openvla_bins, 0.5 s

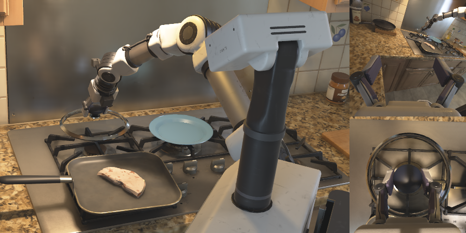R -243 -19 1773, -33 53 78, 88 -13 46, 50. L -438 249 835, -5 -38 92, 97 -22 -4, 96. Camera 930, 9 -89 -44

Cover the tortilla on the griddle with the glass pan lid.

163 163 57 130 113 121 107 129 128 127 128 128 128 255
